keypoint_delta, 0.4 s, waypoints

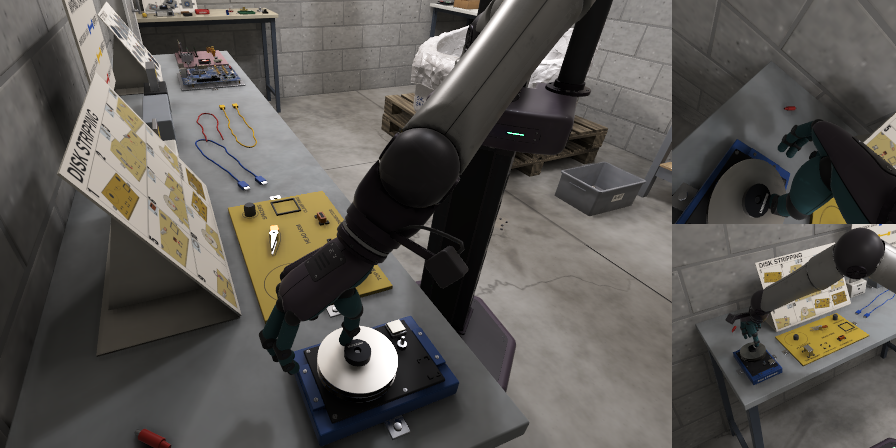R -15 382 301, 0 100 0, -93 0 -37, 54, tips 9 10 124, 24 79 125, 6 79 125, -10 40 66, -21 39 60. Base. Camera 451, 1 56 83, 100 -2 0

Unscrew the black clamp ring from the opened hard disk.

R520500471492501496508501502t506508501i500500500m500500500r500500500l500500499 B500500500
